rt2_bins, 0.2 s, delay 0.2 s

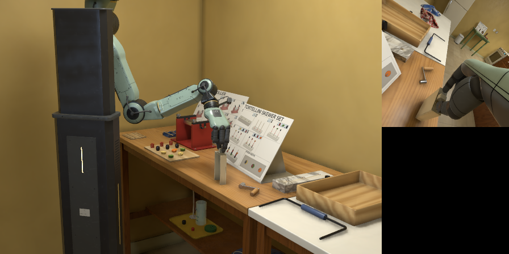R -8 -547 996, 0 -1 -100, -86 -50 0, 13, tips 20 34 149, 20 79 150, 8 53 90, -13 48 80. Base. Camera -1865 -843 1523, 95 22 -23, 23 -97 1

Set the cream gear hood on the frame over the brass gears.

0 128 128 128 128 128 128 229 128 130 128 128 128 128 128 128 128 128 128 128 128 128 128
